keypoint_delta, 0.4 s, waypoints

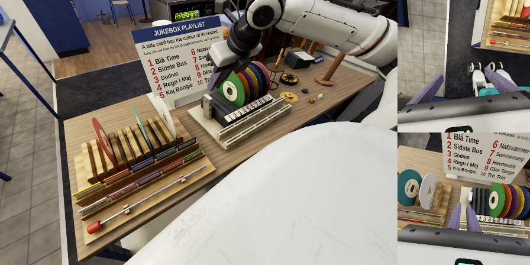R 51 292 463, -26 88 40, 84 -1 55, 16. L -343 240 -109, 0 100 0, 68 0 74, 128. Base. Head -41 49. Camera 1302, 0 75 66, 100 0 0

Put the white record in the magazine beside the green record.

R364513418500501500501502498 L500500500 B500500500 E500499
